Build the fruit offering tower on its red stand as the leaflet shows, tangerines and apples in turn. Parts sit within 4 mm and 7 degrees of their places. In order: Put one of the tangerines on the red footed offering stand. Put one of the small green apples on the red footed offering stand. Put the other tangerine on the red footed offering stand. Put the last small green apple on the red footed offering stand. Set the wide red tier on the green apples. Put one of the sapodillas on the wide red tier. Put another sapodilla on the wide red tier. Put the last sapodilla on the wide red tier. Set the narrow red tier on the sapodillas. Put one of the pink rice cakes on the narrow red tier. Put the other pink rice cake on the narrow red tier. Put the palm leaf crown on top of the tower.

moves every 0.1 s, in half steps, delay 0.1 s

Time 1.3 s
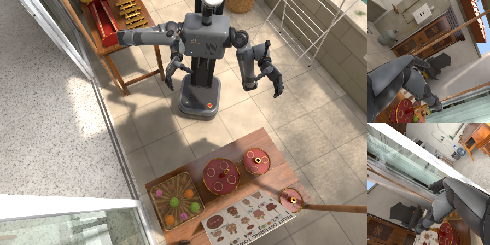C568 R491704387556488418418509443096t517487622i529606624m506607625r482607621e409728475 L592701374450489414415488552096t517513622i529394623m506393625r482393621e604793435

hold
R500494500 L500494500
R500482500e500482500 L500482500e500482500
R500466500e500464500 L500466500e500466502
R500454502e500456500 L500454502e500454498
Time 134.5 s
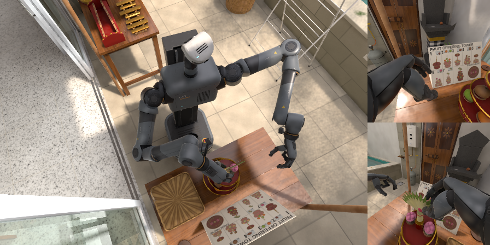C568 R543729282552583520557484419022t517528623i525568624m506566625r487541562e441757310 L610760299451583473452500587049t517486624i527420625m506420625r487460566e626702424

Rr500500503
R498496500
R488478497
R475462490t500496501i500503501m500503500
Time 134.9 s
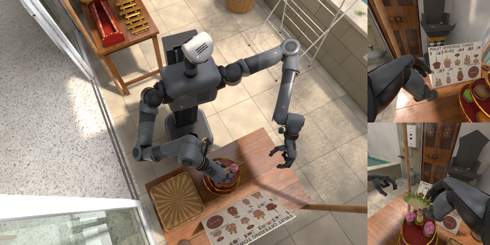C568 R543729282552583520557484419025t517526623i525568624m506568625r487540566e441757309 L610760299451583473452500587049t517486624i527420625m506420625r487460566e626702424

R454468478502504500500t500491501i501509501m500508500
R433484468504508502500t500486500i501514500m500514500
R420506461506512503500t500483500i502516500m500517500
R416524458508512503500t500485500i501514500m500514500
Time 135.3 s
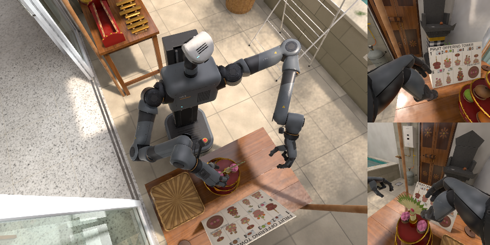C568 R533723278552583520554486417041t517518624i526576625m506576625r487540566e436754309 L611760299451583473452500587049t517486624i527420625m506420625r487460566e626702424

R416532458508512503500t500491500
R416534458508514503500
R416534458510514501500
R416536460508512501500
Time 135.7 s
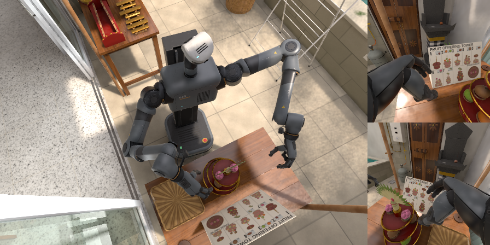C568 R514729268552583520546492411069t517504624i527590625m506590625r487540566e426758315 L610760299451583473452500587049t517486624i527420625m506420625r487460566e626702424

R422534461508512503500
R430530464508512503500
R447522475506508501500
R464516483504506500500
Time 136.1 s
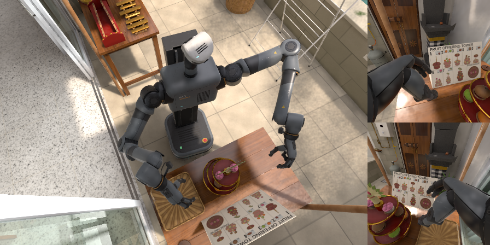C568 R497737260554582520537498407069t517504624i528590625m506590625r487540566e418761321 L610760299451583473452500587049t517486624i527420625m506420625r487460566e626702424

R481508492
hold
hold
hold
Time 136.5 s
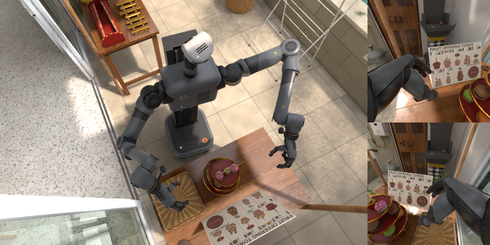C568 R492739257554581520535500406069t517504624i528590625m506590625r487540566e416762323 L610760299451583473452500587049t517486624i527420625m506420625r487460566e626702424

hold
hold
hold
hold
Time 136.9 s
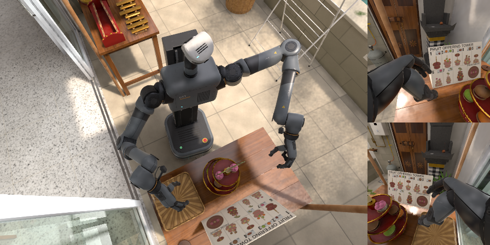C568 R492739257554582520535500406069t517504624i528590625m506590625r487540566e416762323 L610760299451583473452500587049t517486624i527420625m506420625r487460566e626702424

hold
hold
hold
hold
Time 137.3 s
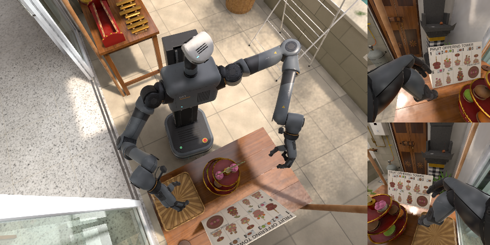C568 R492739258554582520535500406069t517504624i528590625m506590625r487540566e416762323 L610760299451583473452500587049t517486624i527420625m506420625r487460566e626702424

done
